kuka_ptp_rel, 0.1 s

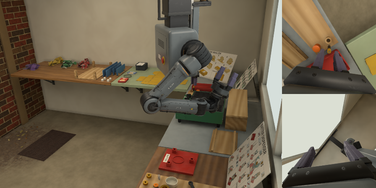R joints -53 -1 -4 136 -12 70 -3, 233 -201 487, 45 2 89, -19 98 7, 94. L joints 26 33 45 42 -17 -82 -22, 404 718 82, 0 0 -100, -24 97 0, 32. Torso joints 643. Base. Camera -463 -1447 932, 15 91 -38, 98 -18 -5

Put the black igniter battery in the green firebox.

R: PTP_REL {A1 0.03, A2 0.00, A3 -0.05, A4 -0.02, A5 -0.01, A6 0.00, A7 -0.05}
L: PTP_REL {A1 1.14, A2 0.97, A3 -1.01, A4 -3.26, A5 0.63, A6 1.60, A7 -0.48}
